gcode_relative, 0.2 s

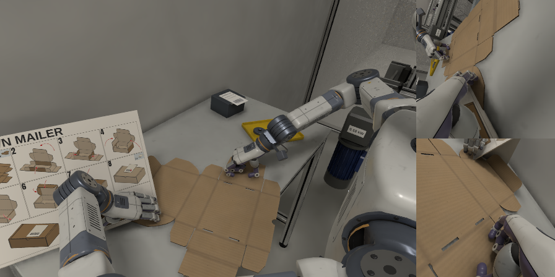R 434 -217 -1, 1 1 -100, 82 57 1, 29, tips 16 17 107, 16 77 107, 6 43 74, -10 41 66, -22 39 59. L 600 152 8, 29 -15 -95, 63 77 7, 96, tips 16 36 106, 21 -130 107, 4 -130 108, -13 -131 104, -31 -125 83. Base. Camera 171 491 675, 41 -71 -57, -84 -54 7

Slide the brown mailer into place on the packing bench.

T1 G91 G1 X1.4 Y-0.8 Z0.0 A-0.1 B0.0 C0.1 S30.9
T1 M100 (index) -1.0 0.4 0.9
T2 M100 (index) 0.5 1.3 0.3
